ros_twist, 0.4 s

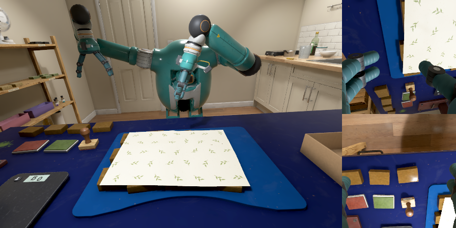R 368 -426 1078, 0 0 -100, 0 100 0, 126, tips 0 -75 146, 12 74 147, -12 74 147. L 550 -48 1006, 11 -34 -93, 98 -10 15, 52, tips 0 35 146, 12 -34 147, -12 -34 146. Camera 1128 -59 1179, -92 -4 -39, -1 100 -6

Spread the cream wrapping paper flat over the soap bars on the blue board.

right_twist: {linear: {x: 0.000, y: 0.000, z: 0.000}, angular: {x: 0.00, y: 0.00, z: 0.00}}
right_gripper: {position: 0.126}
right_thumb: {thumb_x: 0.000, thumb_y: 0.000, thumb_z: 0.000}
right_index: {index_x: 0.000, index_y: 0.000, index_z: 0.000}
right_middle: {middle_x: 0.000, middle_y: 0.000, middle_z: 0.000}
left_twist: {linear: {x: -0.013, y: 0.007, z: 0.025}, angular: {x: 0.00, y: 0.00, z: 0.00}}
left_gripper: {position: 0.052}
left_thumb: {thumb_x: 0.000, thumb_y: 0.000, thumb_z: 0.000}
left_index: {index_x: 0.000, index_y: 0.000, index_z: 0.000}
left_middle: {middle_x: 0.000, middle_y: 0.000, middle_z: 0.000}
